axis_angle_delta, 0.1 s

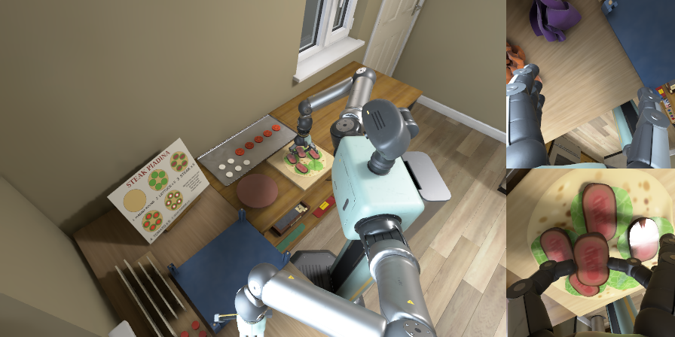R 151 -532 63, -5 -2 -100, -98 -20 5, 39, tips 0 -29 129, 23 91 138, 0 28 131, -23 91 138. L 450 367 295, 0 0 -100, 0 -100 0, 126, tips 0 76 145, 23 -74 147, 0 -74 147, -23 -74 147. Base. Camera 457 542 1216, -2 -64 -77, -100 3 1

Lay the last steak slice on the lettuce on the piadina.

right position: -3.9 3.1 -0.1; rotation: 0.01 0.07 -1.00 8.5; gripper: 2.4; thumb: 0.0 0.2 0.0; index: 0.0 0.0 0.0; middle: 0.0 -0.4 -0.1; ring: 0.0 0.0 0.0
left position: 0.0 0.0 0.0; rotation: 0.09 -0.94 0.34 0.1
base: 0.0 0.0 0.0
